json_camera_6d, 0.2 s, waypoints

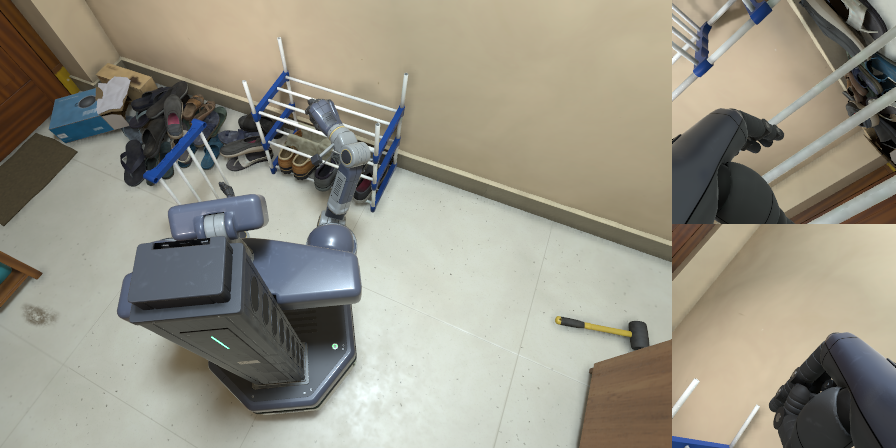R -87 -350 1226, -43 -34 83, -35 -79 -50, 0, tips 22 44 81, 18 47 124, 6 43 75, -10 40 66, -23 38 60. L -491 -102 1578, -88 -38 27, -46 79 -40, 96, tips 15 12 123, 21 -104 125, 4 -106 125, -12 -107 122, -28 -105 102. Base. Camera 1586, -5 -48 -88
{"right": {"position": [-0.087, -0.350, 1.226], "rotation": [-0.833, 0.506, -0.223, -0.345, -0.791, -0.505], "gripper": 0.000, "thumb": [0.022, 0.044, 0.081], "index": [0.018, 0.047, 0.124], "middle": [0.006, 0.043, 0.075], "ring": [-0.010, 0.040, 0.066], "little": [-0.023, 0.038, 0.060]}, "left": {"position": [-0.491, -0.102, 1.578], "rotation": [0.055, 0.478, 0.876, -0.464, 0.789, -0.402], "gripper": 0.096, "thumb": [0.015, 0.012, 0.123], "index": [0.021, -0.104, 0.125], "middle": [0.004, -0.106, 0.125], "ring": [-0.012, -0.107, 0.122], "little": [-0.028, -0.105, 0.102]}, "base": [0.000, 0.000, 0.000]}

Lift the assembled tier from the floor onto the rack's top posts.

{"right": {"position": [-0.087, -0.350, 1.226], "rotation": [-0.830, 0.511, -0.226, -0.350, -0.791, -0.502], "gripper": 0.000, "thumb": [0.022, 0.044, 0.081], "index": [0.017, 0.048, 0.125], "middle": [0.006, 0.043, 0.075], "ring": [-0.010, 0.040, 0.066], "little": [-0.022, 0.038, 0.061]}, "left": {"position": [-0.493, -0.103, 1.578], "rotation": [0.056, 0.479, 0.876, -0.464, 0.789, -0.402], "gripper": 0.096, "thumb": [0.015, 0.012, 0.123], "index": [0.022, -0.106, 0.124], "middle": [0.004, -0.106, 0.125], "ring": [-0.012, -0.107, 0.122], "little": [-0.028, -0.105, 0.102]}, "base": [0.000, 0.000, 0.000]}
